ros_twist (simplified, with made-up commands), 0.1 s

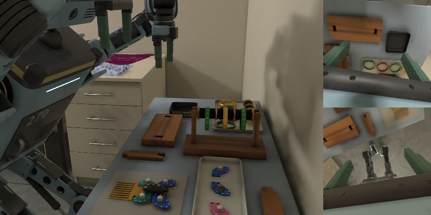R 425 -82 334, 0 0 -100, 0 -100 0, 110. L 443 231 225, 0 0 -100, 0 100 0, 110. Base. Camera 789 -798 431, -31 89 -33, 95 32 -2

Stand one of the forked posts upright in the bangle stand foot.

right_twist: {linear: {x: 0.000, y: 0.000, z: 0.000}, angular: {x: 0.00, y: 0.00, z: 0.00}}
right_gripper: {position: 0.110}
left_twist: {linear: {x: 0.000, y: 0.000, z: 0.000}, angular: {x: 0.00, y: 0.00, z: 0.00}}
left_gripper: {position: 0.110}
cmd_vel: {linear: {x: 0.117, y: -0.160}, angular: {z: 0.17}}
